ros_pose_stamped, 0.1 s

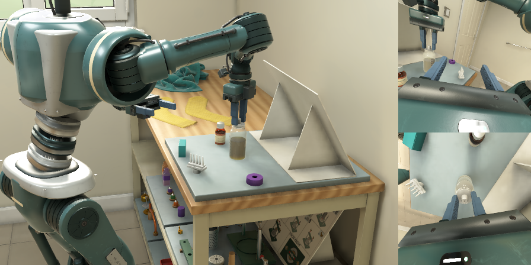R 511 -170 149, -1 -1 -100, 100 9 -1, 30. L 354 13 174, 1 -100 7, -100 -1 1, 80. Base. Camera -643 -1168 692, 65 67 -36, 72 -70 1
right_pose: {position: {x: 0.5109, y: -0.1699, z: 0.1486}, orientation: {x: -0.673, y: -0.740, z: 0.005, w: 0.000}}
right_gripper: {position: 0.0298}
left_pose: {position: {x: 0.3538, y: 0.0131, z: 0.1739}, orientation: {x: 0.485, y: -0.477, z: 0.519, w: 0.518}}
left_gripper: {position: 0.0799}
base: {forward: 0.0000, left: 0.0000, turn_left: 0.000}

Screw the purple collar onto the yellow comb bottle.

right_pose: {position: {x: 0.5110, y: -0.1700, z: 0.1484}, orientation: {x: -0.673, y: -0.739, z: 0.005, w: 0.001}}
left_pose: {position: {x: 0.3540, y: 0.0130, z: 0.1737}, orientation: {x: 0.485, y: -0.477, z: 0.519, w: 0.518}}
base: {forward: 0.0000, left: -0.0001, turn_left: 0.000}
